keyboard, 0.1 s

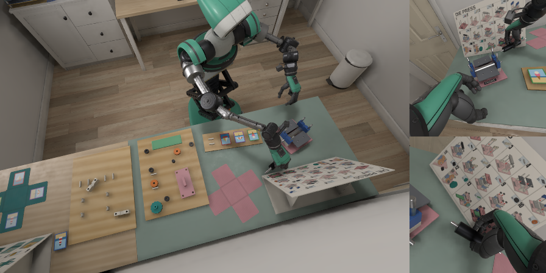R 340 963 314, 2 100 -3, 63 -4 -78, 24, tips 15 26 124, 24 64 126, 6 65 125, -10 41 57, -22 41 52. L 408 904 655, -25 95 -18, -61 -1 79, 43, tips 15 -17 125, 24 -76 125, 6 -76 126, -10 -40 66, -21 -39 59. Base. Camera 1021, -3 90 43, 100 4 0

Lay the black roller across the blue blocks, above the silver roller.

R> d5 r19 w8 e1 x15 L> a2 f2 s1 x1
